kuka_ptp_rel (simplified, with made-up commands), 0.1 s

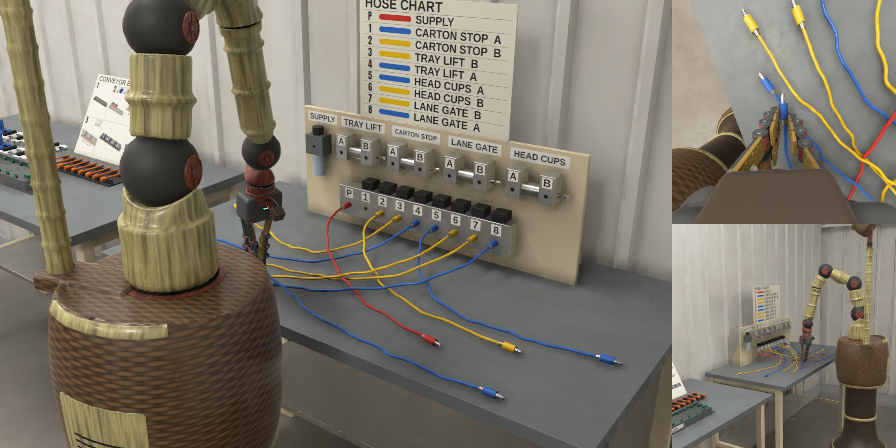R joints -4 12 44 112 50 11 -105, 442 71 67, 9 15 -98, 86 -50 0, 14. Torso joints 341. Base. Camera -930 -726 805, 85 37 -38, 39 -92 -2

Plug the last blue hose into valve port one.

PTP_REL {A1 0.50, A2 3.15, A3 -4.61, A4 0.98, A5 -2.04, A6 -0.18, A7 5.54}
GRIP(0.0)
